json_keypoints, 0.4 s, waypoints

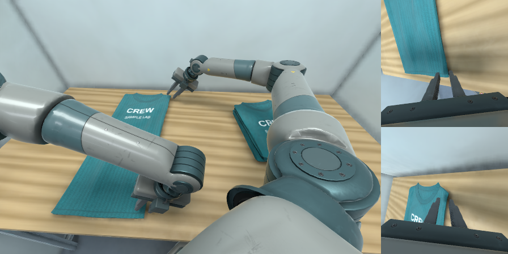R 742 -480 46, 59 24 -77, -56 -57 -61, 29. L 318 -61 49, 34 35 -87, -61 -63 -49, 29. Base. Head -42 45. Camera 115 -59 538, 52 -47 -71, -67 -74 0
{"right": {"points": [670.9, -509.0, 138.7, 755.7, -466.4, 61.3, 728.5, -494.2, 31.6]}, "left": {"points": [277.9, -103.1, 153.9, 303.5, -76.5, 37.1, 333.5, -45.7, 61.1]}, "base": [0.0, 0.0, 0.000], "head": [-0.733, 0.787]}

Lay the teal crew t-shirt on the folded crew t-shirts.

{"right": {"points": [667.5, -489.7, 186.7, 743.4, -455.3, 95.7, 705.1, -489.8, 69.1]}, "left": {"points": [309.0, -89.1, 199.7, 315.2, -82.8, 76.7, 355.3, -46.4, 93.7]}, "base": [0.1, 0.1, 0.000], "head": [-0.730, 0.788]}
